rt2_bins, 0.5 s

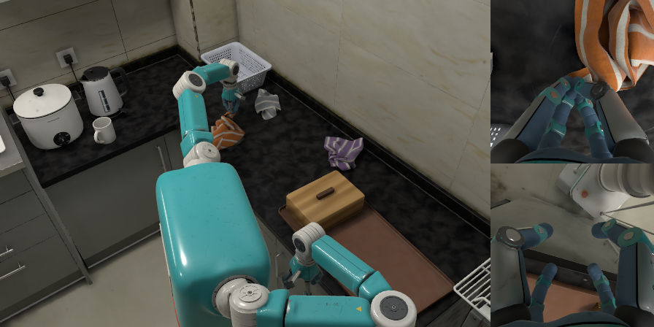R 248 -128 84, -9 1 -100, 8 100 0, 60, tips 0 -37 123, 37 0 123, 0 36 123, -36 0 123. L 277 784 73, -1 0 -100, -42 -91 0, 0, tips 0 7 125, 6 0 127, 0 1 124, -7 0 125. Base. Camera -28 -786 1259, 15 71 -69, 96 -27 -7

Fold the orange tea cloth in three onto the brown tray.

0 128 128 129 128 128 128 133 128 128 128 128 128 128 128 128 128 128 128 128 123 102 187 128 128 128 255 128 128 128 128 128 128 128 128 128 128 128 128 128 128 128
